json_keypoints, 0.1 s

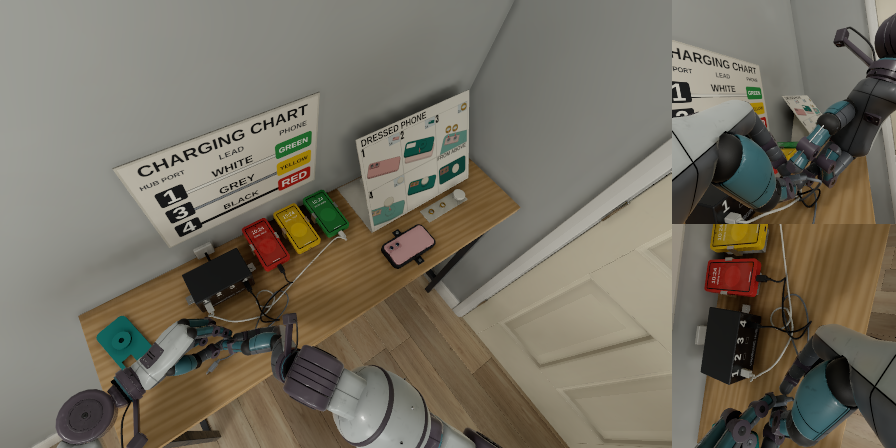R 696 43 121, 58 73 -36, 20 -55 -81, 12, tips 21 36 153, 23 81 155, 8 54 93. L 716 65 123, -8 -70 -71, -51 64 -58, 0, tips 22 -45 153, 25 -70 155, 9 -55 83. Base. Camera 476 12 926, 38 -35 -86, -56 -83 9
{"right": {"points": [626.5, -45.3, 164.1, 692.8, 51.5, 134.1, 699.2, 34.0, 108.5], "thumb": [21.3, 35.6, 152.8], "index": [23.3, 81.2, 154.9], "middle": [8.5, 54.2, 93.1]}, "left": {"points": [725.8, 149.7, 207.7, 710.9, 71.6, 117.3, 721.0, 58.8, 128.9], "thumb": [22.1, -44.6, 153.4], "index": [24.7, -70.2, 155.1], "middle": [9.0, -54.7, 82.9]}, "base": [0.0, 0.0, 0.000]}

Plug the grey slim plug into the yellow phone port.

{"right": {"points": [626.8, -46.0, 162.8, 692.7, 51.0, 133.0, 699.1, 33.9, 107.7], "thumb": [20.5, 36.1, 152.8], "index": [22.8, 80.8, 154.2], "middle": [8.4, 54.3, 93.3]}, "left": {"points": [725.7, 149.6, 207.7, 710.7, 71.5, 117.2, 720.8, 58.7, 128.8], "thumb": [22.8, -48.6, 152.0], "index": [25.3, -66.0, 153.4], "middle": [9.0, -54.8, 82.6]}, "base": [0.0, 0.1, 0.000]}
